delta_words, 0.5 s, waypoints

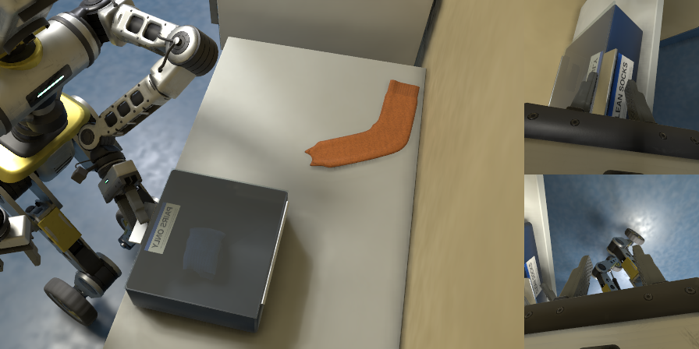R -465 960 474, 0 100 0, -98 0 -18, 58. L -265 1029 603, 46 39 -79, -51 85 12, 41. Base. Camera 1953, 0 82 58, 100 0 0

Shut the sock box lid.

R right 0 L left 28 up 25 away 18 tipaway 6 tipleft 4 open 12 B500500500
